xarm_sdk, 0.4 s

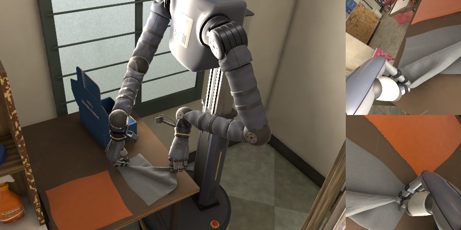R 387 108 27, -50 -9 -86, 81 28 -51, 0, tips 13 47 123, 22 48 125, 3 50 126, -13 47 122, -28 49 109. L 219 216 39, -2 4 -100, -61 -79 -2, 0, tips 15 -41 125, 21 -51 126, 4 -48 125, -13 -47 122, -28 -49 110. Base. Camera 711 1093 1086, -37 -70 -61, -90 42 7
right.set_servo_cartesian([387.3, 108.2, 27.3, -149.5, -4.1, 106.7])
right.set_gripper_position(0)
right.move_thumb(13.0, 46.6, 122.6)
right.move_index(22.1, 47.7, 124.8)
right.move_middle(3.3, 50.2, 126.3)
right.move_ring(-12.7, 47.1, 121.8)
right.move_little(-27.9, 49.4, 108.7)
left.set_servo_cartesian([219.4, 216.2, 38.7, -179.1, 2.2, -37.8])
left.set_gripper_position(0)
left.move_thumb(14.9, -41.4, 124.6)
left.move_index(21.3, -51.3, 125.9)
left.move_middle(3.7, -48.1, 124.8)
left.move_ring(-12.8, -46.9, 121.8)
left.move_little(-27.6, -48.8, 109.7)
base.move(0.0, 0.0, 0.0)

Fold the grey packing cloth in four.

right.set_servo_cartesian([387.4, 108.1, 27.1, -149.5, -4.1, 106.7])
right.move_thumb(19.0, 70.2, 110.3)
right.move_index(18.7, 31.9, 116.9)
right.move_middle(4.9, 41.1, 120.6)
right.move_ring(-12.7, 47.6, 121.8)
right.move_little(-27.8, 49.4, 108.7)
left.set_servo_cartesian([222.8, 219.4, 45.1, -180.1, 2.4, -39.6])
left.move_thumb(18.3, -71.2, 109.9)
left.move_index(19.2, -31.4, 116.3)
left.move_middle(4.7, -41.1, 120.6)
left.move_ring(-12.8, -47.3, 121.5)
left.move_little(-27.5, -49.2, 109.6)
